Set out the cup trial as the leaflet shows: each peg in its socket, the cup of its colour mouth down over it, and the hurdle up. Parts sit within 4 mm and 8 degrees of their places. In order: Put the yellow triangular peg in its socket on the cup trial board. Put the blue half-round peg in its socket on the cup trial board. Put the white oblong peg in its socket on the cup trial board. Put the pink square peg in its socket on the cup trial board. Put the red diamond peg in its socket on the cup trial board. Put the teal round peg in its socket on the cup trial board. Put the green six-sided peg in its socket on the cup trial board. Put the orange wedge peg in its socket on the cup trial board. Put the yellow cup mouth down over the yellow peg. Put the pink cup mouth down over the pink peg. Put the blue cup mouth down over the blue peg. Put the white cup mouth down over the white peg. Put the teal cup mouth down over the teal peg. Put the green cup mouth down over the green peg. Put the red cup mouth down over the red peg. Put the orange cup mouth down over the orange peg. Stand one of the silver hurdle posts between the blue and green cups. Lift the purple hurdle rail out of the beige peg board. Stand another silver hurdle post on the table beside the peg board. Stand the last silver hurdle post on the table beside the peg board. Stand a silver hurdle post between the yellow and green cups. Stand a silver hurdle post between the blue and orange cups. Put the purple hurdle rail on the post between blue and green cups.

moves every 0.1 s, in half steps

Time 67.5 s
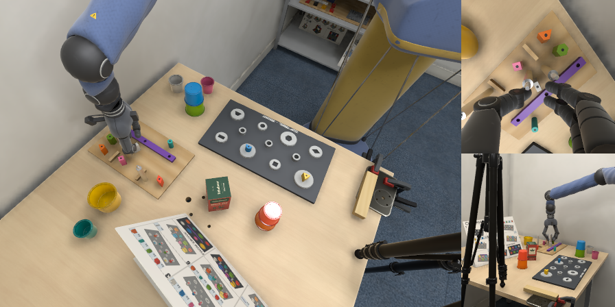C560 R430674358498600509482491598024t500476677i515522678m485522678e485541433

R502498502
hold
hold
hold
hold
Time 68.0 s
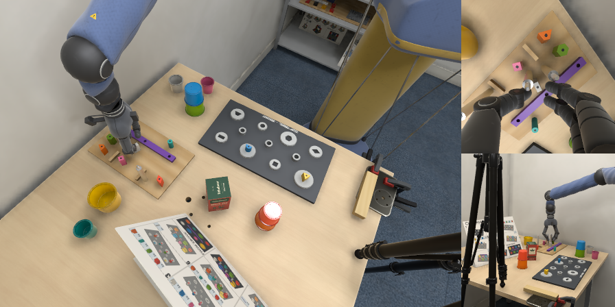C560 R429674358498600509482491598024t500476677i515522678m485522678e485541433

R504506502500496500500
R504518500500492500500t500505500i500496500m500495500
R504526500500494500500
R504530500500496500500t500505500i500496500m500494500
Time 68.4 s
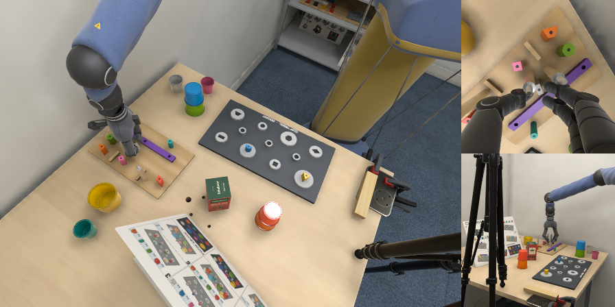C560 R430679357498600509478491597016t500480677i515519678m485518678e486542431

R504524502t500505500i500496500m500494500
R502512502t500505500i500496500m500495500
R502502502t500505500i500496500m500494500
Rt500505500i500496500m500494500
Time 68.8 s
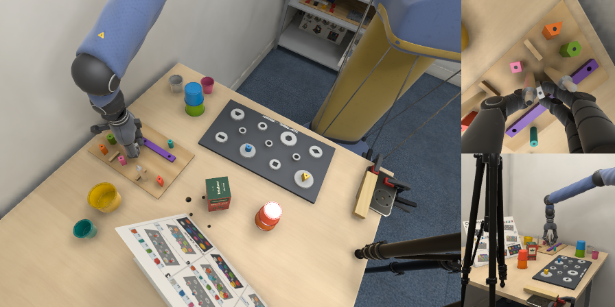C560 R430682357498600509477491597005t500486677i515515678m485512678e486544429

Rt500505500i500496500m500494500
Rt500502499i500499500m500498499
Rt500506497i500496498m500497498
Rt500509495i500492497m500495497
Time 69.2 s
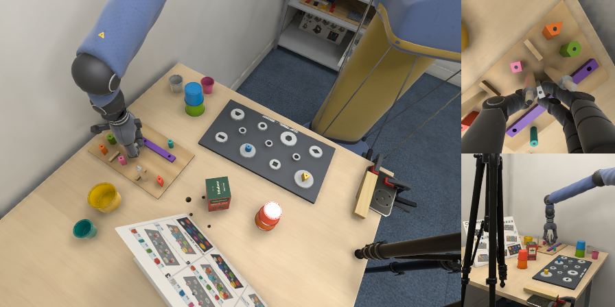C560 R430682357498600509477491597001t500488676i515515678m485509678e486544429

Rt500510495i500491496m500494497
Rt500510496i500490496
hold
hold
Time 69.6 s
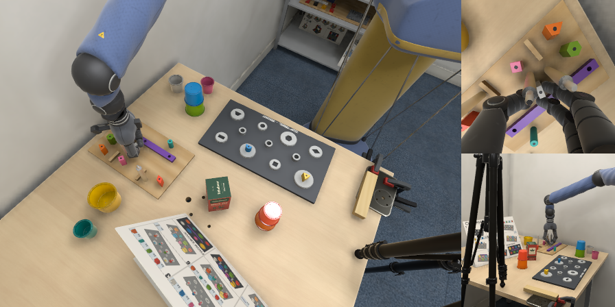C560 R430682357498600509477491597000t500489676i515515678m485507677e486544429

R502482502
R502464502
R504434502
R508410502500502500500
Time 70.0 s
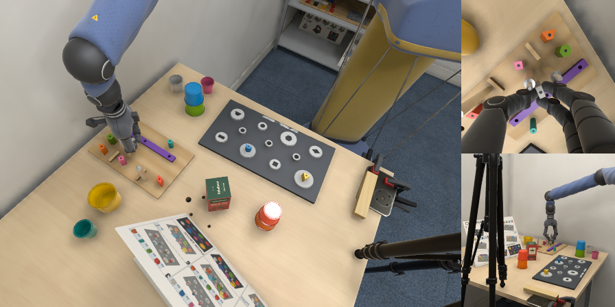C560 R430672357498600509478491597000t500489676i515515678m485507677e485542433

R532412507500514500500
R562430513500526500500
R588464518500540498500
R608494522500550498500
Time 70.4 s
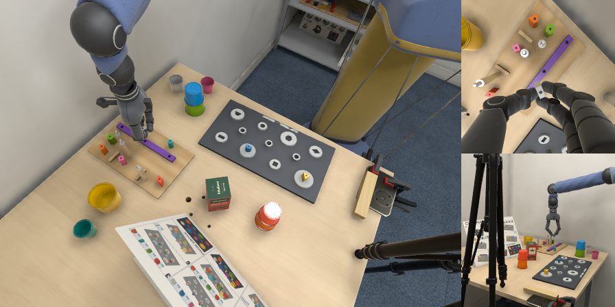C560 R445660360499600508501492600000t500489676i515515678m485507677e485539446

R619512526502552498500i500489495m500497499
R621516526500554498500
R618518524500554498500
R621518526500554498500
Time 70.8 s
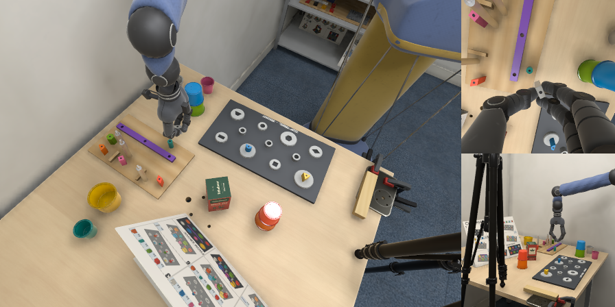C560 R470664365501600508541492591000t500489676i515515678m485507677e486540457

R621518526500552496500
R619520526500552496500
R610524524500550498500
R600528520500546498500
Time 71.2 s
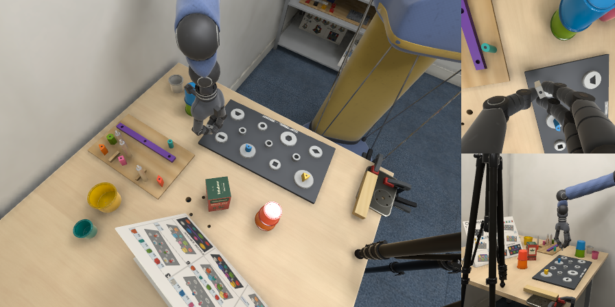C560 R495670371504600506572493569000t500489676i515515678m485507677e487540463

R574532517500534498500
R544532511500520498500
R524522508
R510512504500502498500
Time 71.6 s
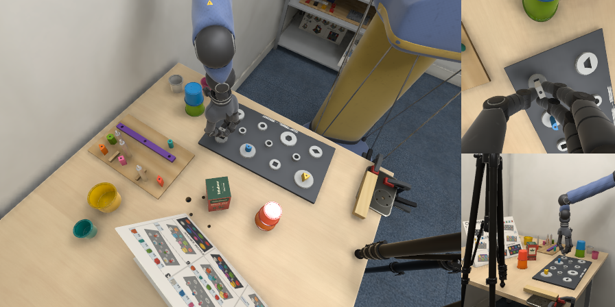C560 R503676372505600506580492559000t500489676i515515678m485507677e487541463

hold
R504500500
hold
R502500502
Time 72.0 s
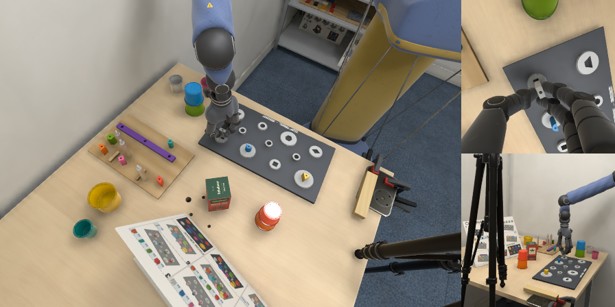C560 R504677372506600506580492559000t500489676i515515678m485507677e487541462

R502498502
hold
Rt500508496i500488495m500498499
hold
hold
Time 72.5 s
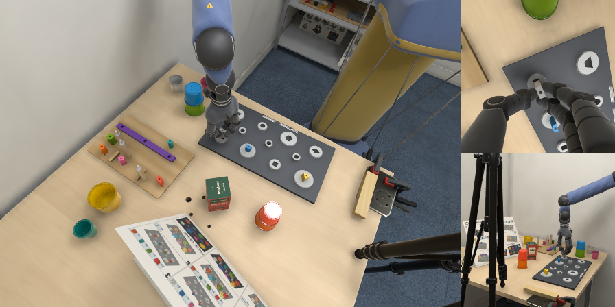C560 R504677372506600506580492559000t500489676i515514678m485507677e487541462

hold
hold
R500498500500502500500
R498502500
R498506500
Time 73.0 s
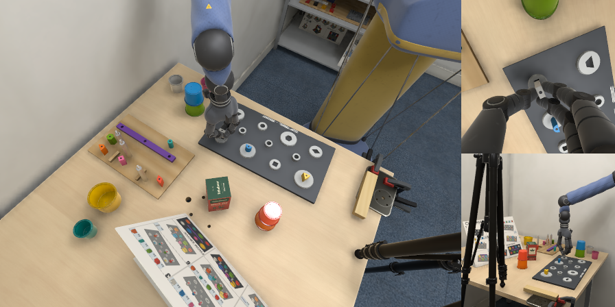C560 R503678372506600506581492558000t500489676i515514678m485507677e486541462

R500508500
R502508500
R504508502
R502506502
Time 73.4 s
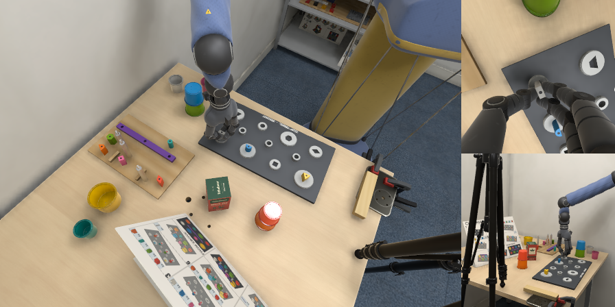C560 R503680372506600506581492558000t500489676i515514677m485507677e486542461

R502506502
R502508502
R502508502t500505498i500490496m500501501
R502496502t500506498m500500501
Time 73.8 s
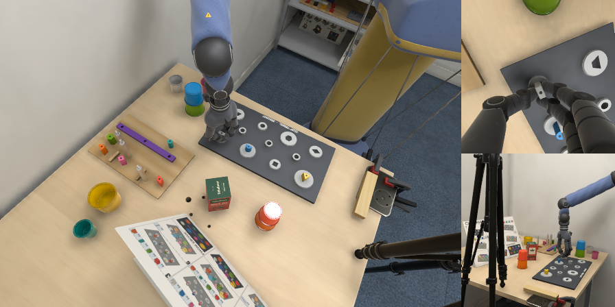C560 R503682372506600506581492558000t500489675i515514677m485508677e486542460

Ri500489496
hold
Rt500507497m500499499
hold
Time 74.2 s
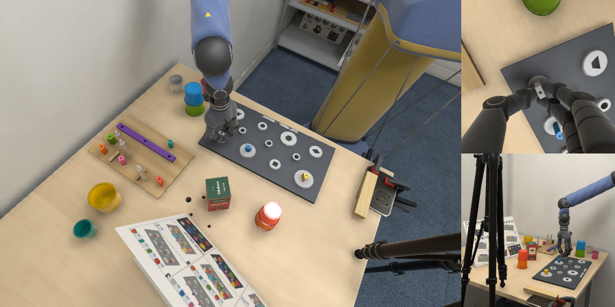C560 R503682372506600506581492558000t500489676i515514677m485508678e486542460

hold
R502494500t500506498i500491497m500499500
Rt500502499i500497499
Rt500499500i500501500m500501500
